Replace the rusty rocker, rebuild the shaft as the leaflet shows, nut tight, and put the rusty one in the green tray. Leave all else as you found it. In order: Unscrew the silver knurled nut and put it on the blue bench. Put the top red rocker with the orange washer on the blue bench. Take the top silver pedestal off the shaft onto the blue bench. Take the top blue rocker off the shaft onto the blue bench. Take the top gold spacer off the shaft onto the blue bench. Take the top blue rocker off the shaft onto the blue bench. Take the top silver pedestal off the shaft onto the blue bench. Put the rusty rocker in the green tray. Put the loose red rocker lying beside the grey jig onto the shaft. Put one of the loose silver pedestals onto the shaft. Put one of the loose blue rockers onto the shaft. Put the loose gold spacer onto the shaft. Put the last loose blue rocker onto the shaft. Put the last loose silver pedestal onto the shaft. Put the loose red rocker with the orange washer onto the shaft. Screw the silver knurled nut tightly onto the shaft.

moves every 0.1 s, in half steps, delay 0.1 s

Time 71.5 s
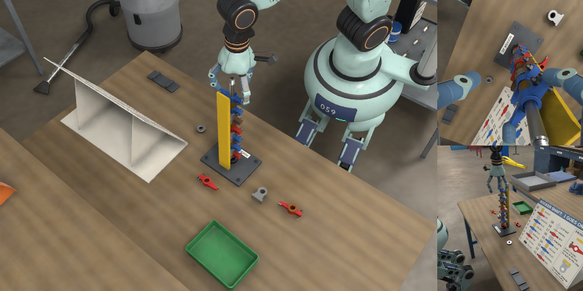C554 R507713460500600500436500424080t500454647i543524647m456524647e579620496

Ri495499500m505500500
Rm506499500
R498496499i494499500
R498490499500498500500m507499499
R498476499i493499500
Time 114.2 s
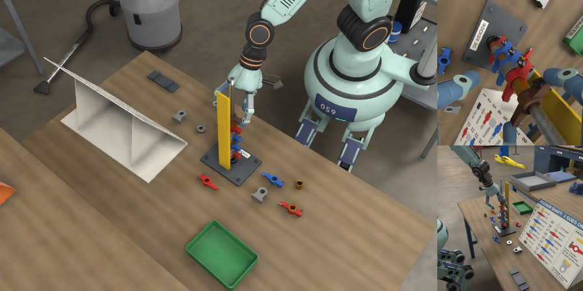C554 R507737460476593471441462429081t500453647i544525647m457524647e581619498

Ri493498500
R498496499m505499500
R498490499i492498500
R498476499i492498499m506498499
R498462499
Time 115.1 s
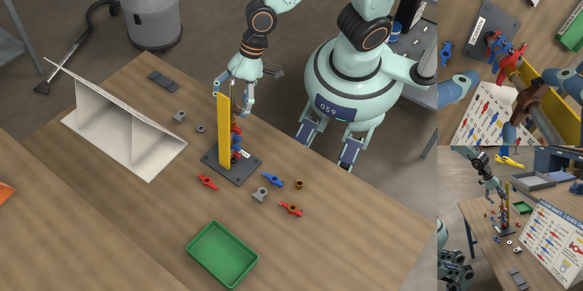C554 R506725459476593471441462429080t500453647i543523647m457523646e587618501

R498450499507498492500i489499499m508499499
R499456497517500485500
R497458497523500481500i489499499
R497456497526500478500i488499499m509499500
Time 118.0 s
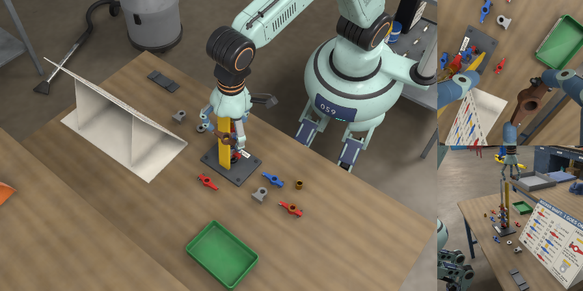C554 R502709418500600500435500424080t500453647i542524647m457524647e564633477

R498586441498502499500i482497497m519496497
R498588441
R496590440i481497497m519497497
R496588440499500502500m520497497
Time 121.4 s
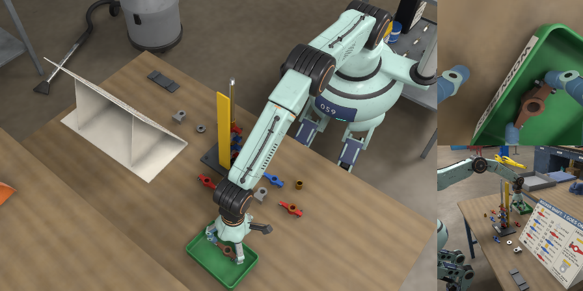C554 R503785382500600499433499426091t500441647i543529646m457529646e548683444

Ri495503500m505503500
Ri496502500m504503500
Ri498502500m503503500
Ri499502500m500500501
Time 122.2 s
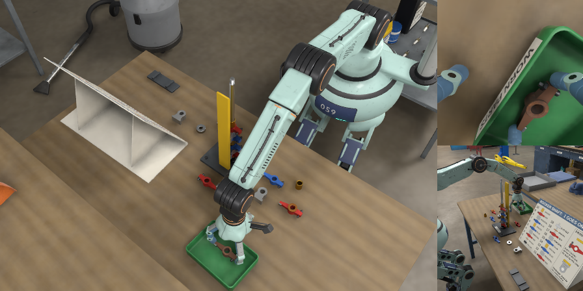C554 R503785382500600499433499426098t500440647i545534647m455532647e548682444

Ri506497500m496500500
Ri506497500m496500500
Rm495499500
R500496500m495499500
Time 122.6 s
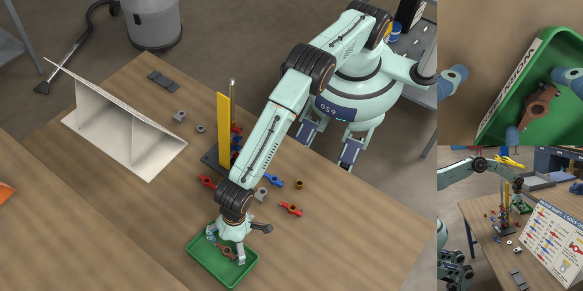C554 R503786382500600500433500426101t500440647i550531647m451531647e548682444

R500474500m496499500
R499450502i501500500m498499500
R497438514503506503500m500500499
R491440527506514507500m501500500
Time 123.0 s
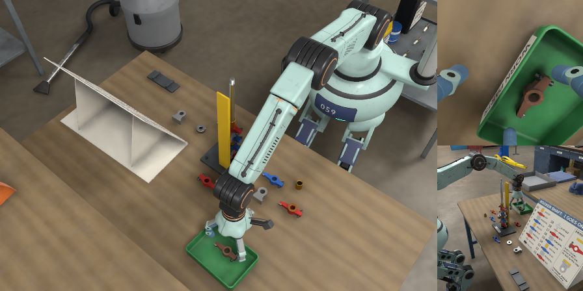C554 R503778383499600500432499426104t500440647i551530647m447530647e549679445

R485460541509522510500
R482482553511526515500
R481494557513528516500
R480496559513528516500
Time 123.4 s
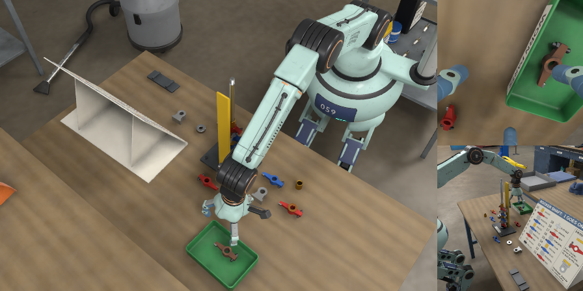C554 R499771393491599507421497438103t500440647i552530647m448530647e551669449

R480496559513530516500
R480496559513530516500
R482498560513530516500
R483498558513528516500
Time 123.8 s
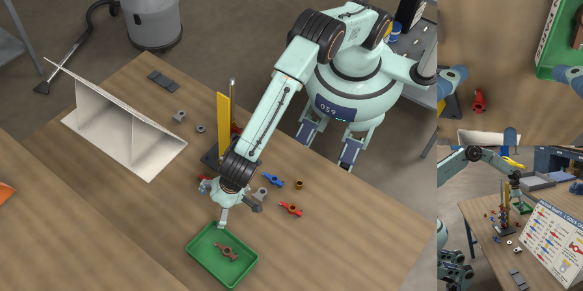C554 R495770406482597519410491457103t500440647i552530647m448530647e551664452

R481496557513528516500
R481498557513528516500
R479504563513528516500
R476512564513528516500
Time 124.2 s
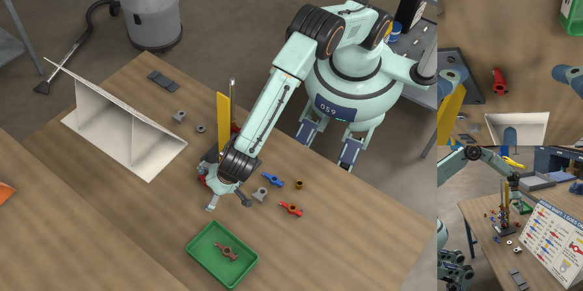C554 R490770419476592531404483476103t500440647i552530647m448530647e551662453

R478526554510522513500
R481534542505514509500
R488524525
hold
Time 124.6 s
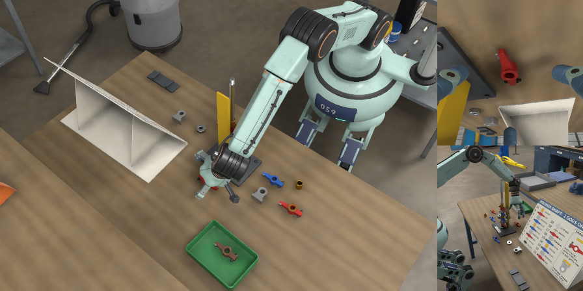C554 R485775430474588540404476489103t500440647i552530647m448530647e547665454

hold
hold
R498510504t500512500i490494500m510494500
R494520508502502501500
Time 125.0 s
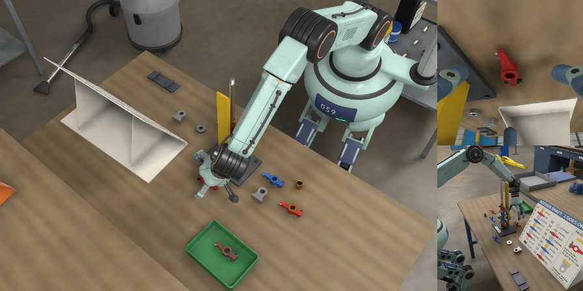C554 R485776430473588540404476489103t500440647i552530647m448530647e547665454

R494524510i490494500m510494500
R494522510t500505500i490494500m510494500
R495522511i490494500m510494500
R494520508t500507500i490494500m510494500
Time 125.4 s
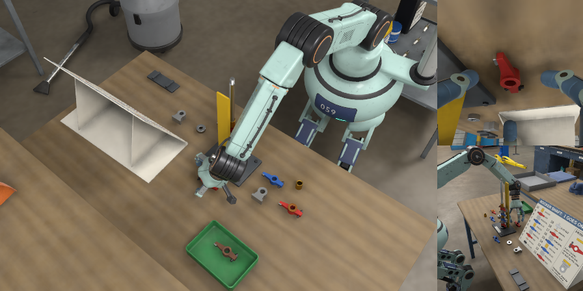C554 R484781433473587541404476490075t500453647i539523647m461522647e545668454

R494518508t500512500i489494500m511494500
R494514508t500512500i494497500m505497500
R498508506t500512500i495497500m505497500
Rt500506500i497498500m504498500
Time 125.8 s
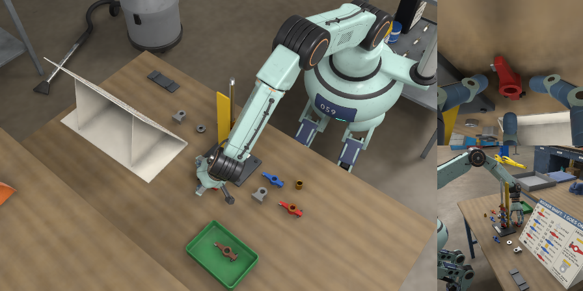C554 R483784435473587541404476490051t500465647i528517647m471517647e544670454

Rt500502499i497498499m503498499
Rt500505499i492495498m508496498
Rt500507500i495497500m505497500
Rt500509500i495497500m503498500
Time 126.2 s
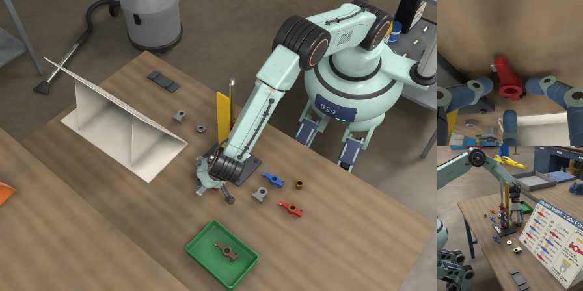C554 R483784435473587541404475489039t500471646i523513646m477514646e544670454

Rt500503499i497498499m504498499
Rt500504500i497498500m503498500
Rt500503500i497498500m503498500
Ri502501501m502498501
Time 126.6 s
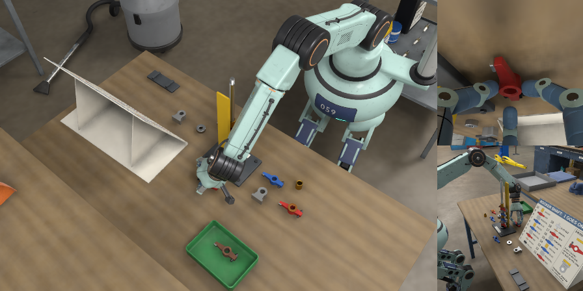C554 R483784435473587541404475489029t500477646i520512646m481511646e544670454

Rt500501499i498498499m502499499
Rt500504498i493496497m505497497
Rt500505497i490494495m507496496
hold
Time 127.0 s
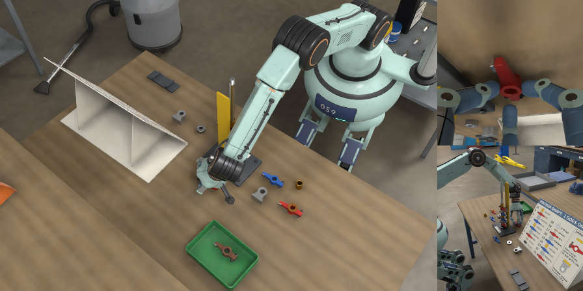C554 R483784435473587541404475489024t500479646i518512646m484509645e544670454

Rt500507498i492493497m505498499
Ri494493497m503499499
hold
R500498500t500507497i494492496m501499499
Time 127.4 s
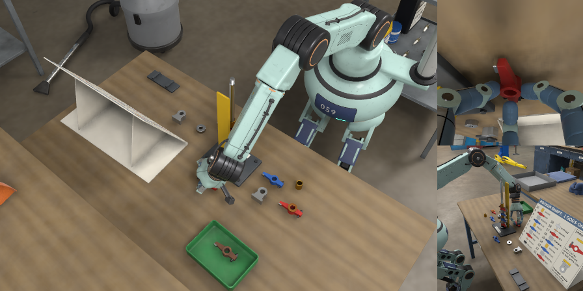C554 R483784435473587541404475489019t500479646i516512646m490506643e544671454

R500486500t500508497i494491496m501499500
R502474496500496500500m501499500
R511472485500478500500
R520476473500456500500
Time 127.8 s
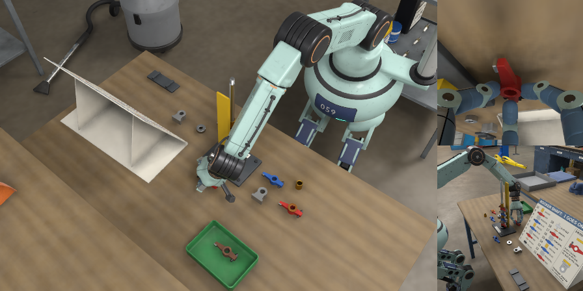C554 R483781434472587540404475486018t500479646i516512646m491505642e544669455

R527484466500442500500
R529494462500436500500
R529498460500432500500i494490496
R527500461499434497500
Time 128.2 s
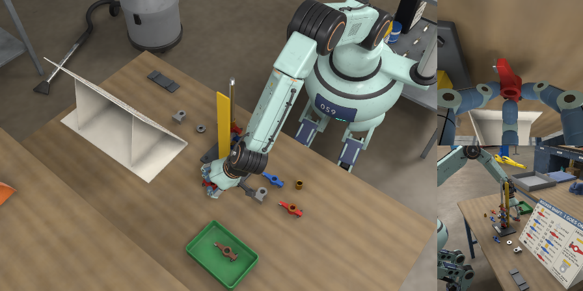C554 R488778426457587525419475447018t500479646i516512646m491505642e551660455

R527500461499432497500
R526502463500436500500
R523512471500448500500
R517522481498464499500
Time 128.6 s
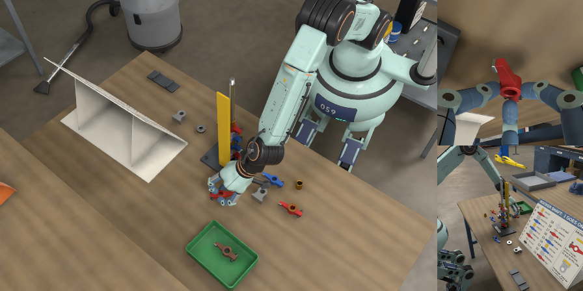C554 R493779417451587502453476415018t500479646i517511646m491505642e555655456

R506518492498482499500
R501506498i494489496
R500500500
R500498500500500500500
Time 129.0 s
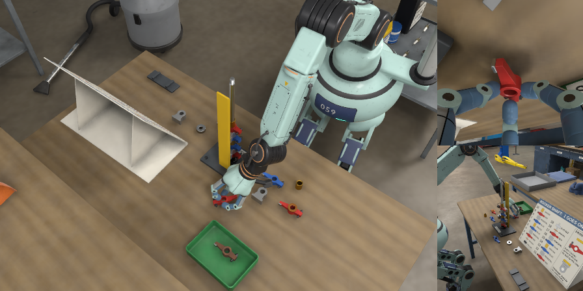C554 R495782415451587496464476410018t500479646i517511646m491505642e555655456

R500500500
hold
R500506500
R500512500
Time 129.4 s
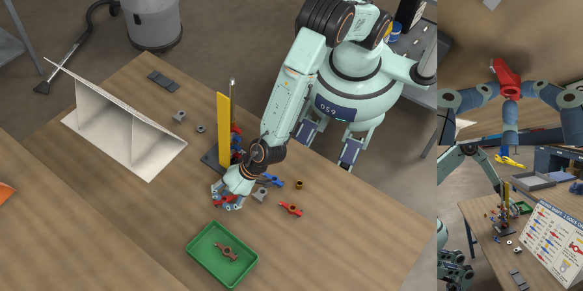C554 R495782415451587496464476410018t500479646i518510646m491505642e555655456

R500512500
R500508500
hold
hold
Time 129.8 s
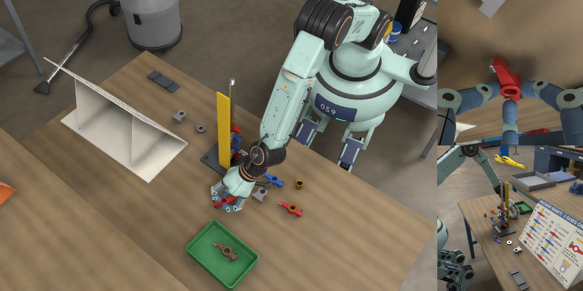C554 R495784415451587496464476410018t500479646i518510646m491505642e555657455

hold
Rt500504498i496495498
Rt500499500i499500500
Rt500498500i502501500m498501500
Rt500496500i504502500m496502500
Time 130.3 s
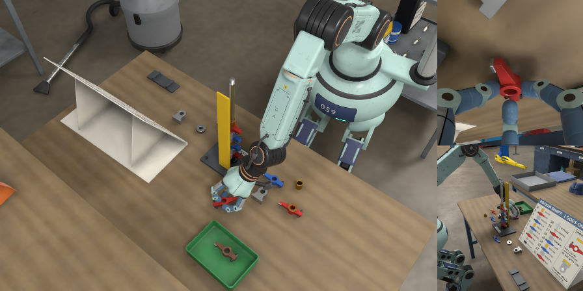C554 R495784415451587496464476410020t500478646i518512647m491505642e555657455

Rt500490500i510504500m487507502
Rt500490500i510505500m486508503
Rt500493500i506503500m487508504
Rt500498500m492505503
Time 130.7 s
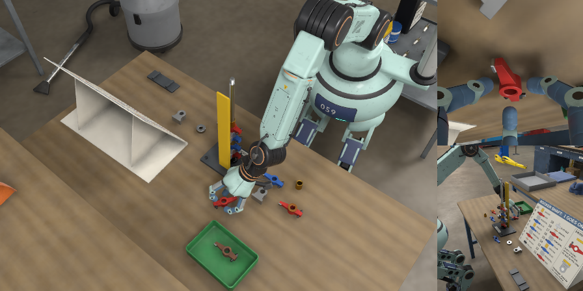C554 R495784415451587496464476410041t500468647i527516647m479512644e555657455

Rm495503502
hold
Rm498501500
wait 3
R500494500
R500480500
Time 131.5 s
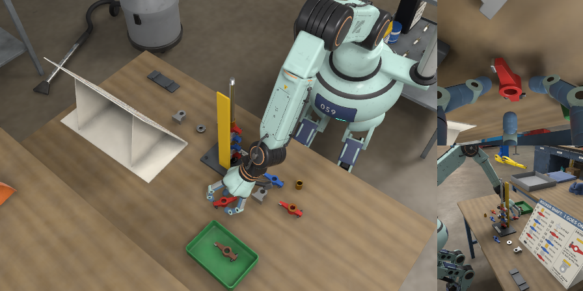C554 R495784415451587496464476410048t500468647i528516647m472516646e555657455

R500466500
R500456500
R500462500
R500482500
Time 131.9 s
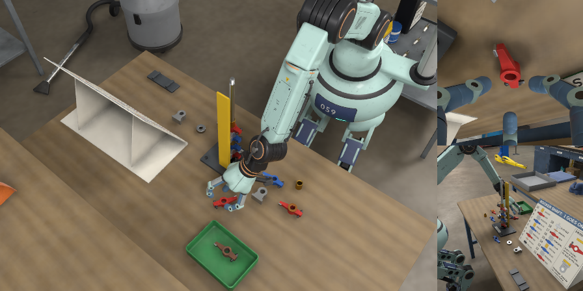C554 R495778415451587496464476410048t500468647i528516647m472516646e556653457

hold
hold
R502498496496520500500t500494500i505503500m495503500
R502496494491544501500t500482500i515509500m484509500
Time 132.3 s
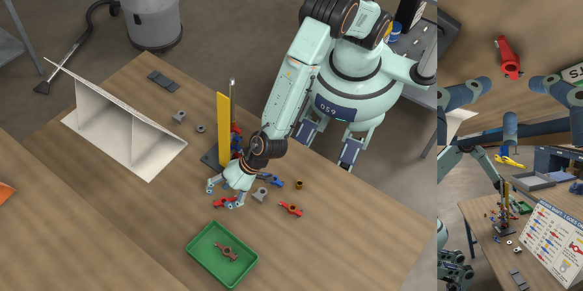C554 R495775415452587496464476410048t500468647i528516647m472516646e557651458

R502496494488556502500t500476500i520512500m479512500
R503496493486562503500t500482500
R503496493486566503500
R503496493486566503500
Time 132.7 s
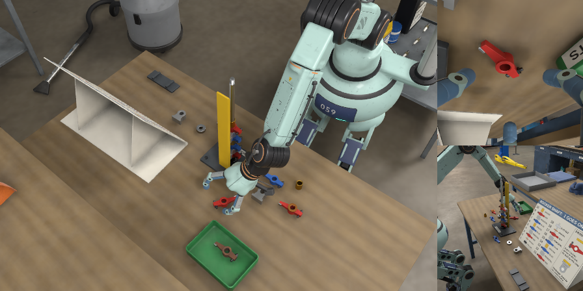C554 R495774414451587507433468433090t500446647i545526647m454526647e558654455

R503496493487566501500i502501500
R503496493485564500500
R500498494485564500500
R500500494484564498500
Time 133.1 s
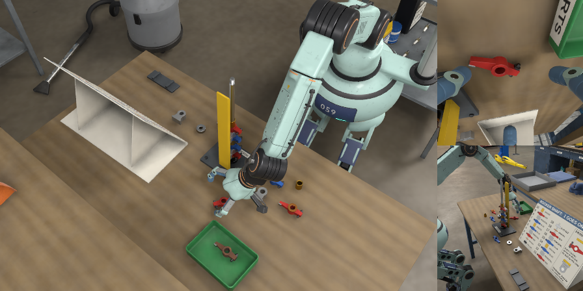C554 R496773413458588520410462478097t500443647i549528647m451528647e558658452

R500502494481564494500
R502504494479564493500
R500506496477562493500
R500508496475562492500
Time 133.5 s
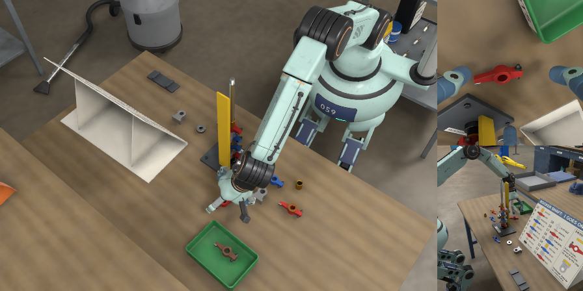C554 R497774412472593525410466528097t500443647i549529647m451528647e554662451

R502510496476562490500
R501510498476560490500
R501510498474560489500
R501508498474560489500
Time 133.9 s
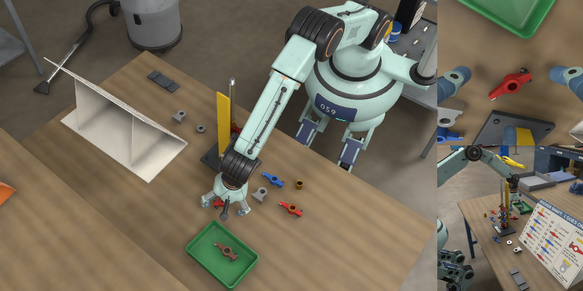C554 R498776411489598517432480570097t500443647i549529647m451528647e550663453

R501508498476556490500
R503508499482544492500
R501504498489526495500
R501500498496508498500
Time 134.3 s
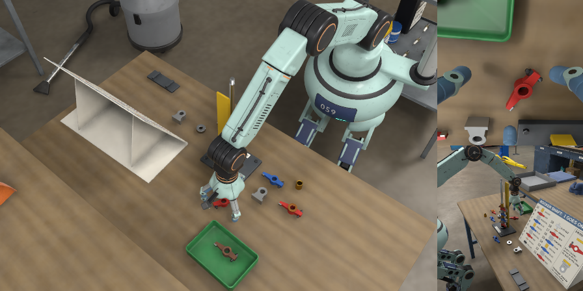C554 R499778410500600502465498594097t500443647i549529647m451528647e547662457

hold
hold
R503518503500502500500t500503500i498499500m503498500
R505534504t500507500i493496500m508496500
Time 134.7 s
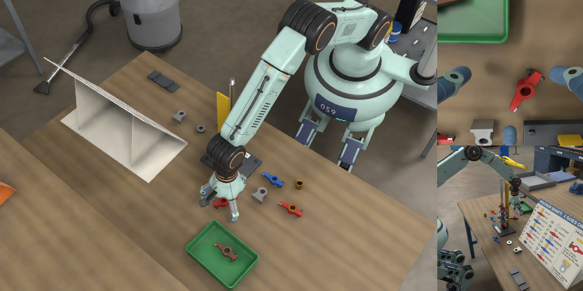C554 R499778410500600500469500595097t500443647i549529647m451528647e547662457

R504538502t500502500i498499500m502499500
R501530498499500502500t500505500i494496500m506497500
R500518500t500498500i502501500m497502500
Rt500498500
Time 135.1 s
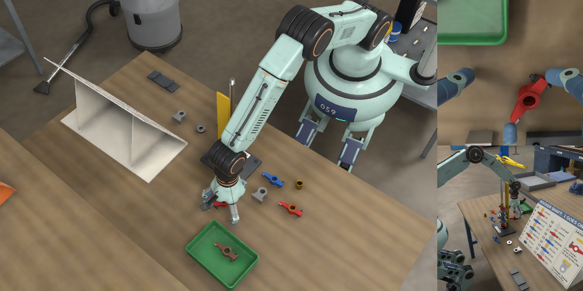C554 R500785410500600500470500595088t500448647i545526647m455526647e545665456

hold
R500500500
Rt500505500i496498500m504497500
Rt500505500m504497500
Rt500505500m504497500
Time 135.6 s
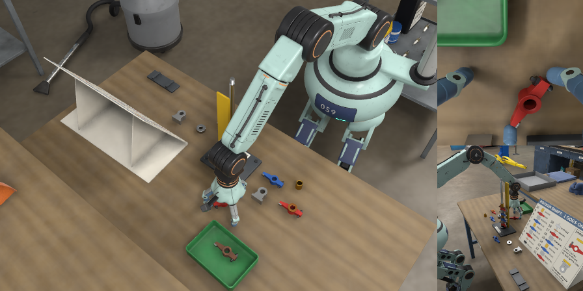C554 R500786410500600500470500595091t500447647i546527647m453527647e545666456

Rt500500499i500500499m501500500
Rt500503500i495497500m505498500
Rt500506499i491495499m510495499
Rt500509500i488493499m512493499
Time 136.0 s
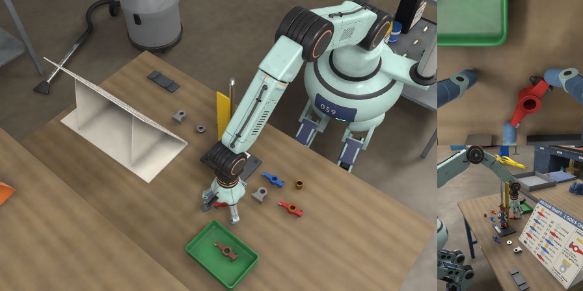C554 R500786410500600500470500595083t500452646i544525647m457525647e545666456

Rt500506499
Rt500497501i497501500m502501500
Rm502503500
Ri496503500m503504500
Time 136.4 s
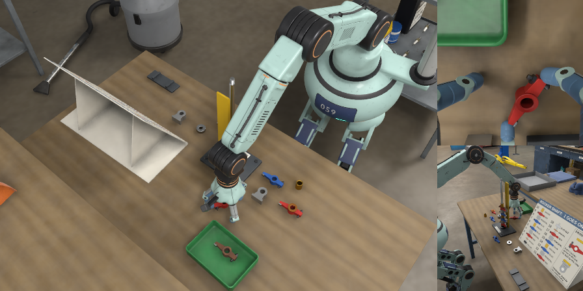C554 R500786410500600500470500595077t500456646i543522647m457521647e545666456

Rt500498500i495502500m504503500
Rm505502500
Ri494501500
R500492500m506500500
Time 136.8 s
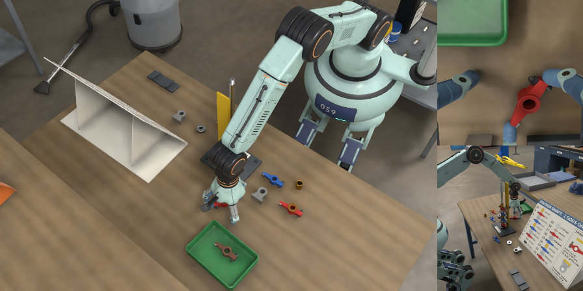C554 R500786410500600500470500595081t500453647i543524647m457525647e545666456

R500482500
R500466500i493499499m507499499
R500450500m507498499
R500446500i492498499m508498499
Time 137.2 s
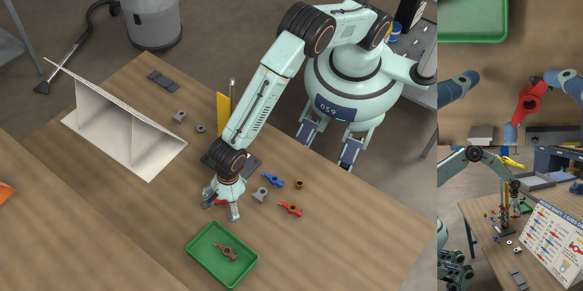C554 R500781410500600500470500595082t500453647i543525647m457526647e546663457

R500454500m508498499
R500470500i492498499m509497499
R500488500i491497499
Rm509497499
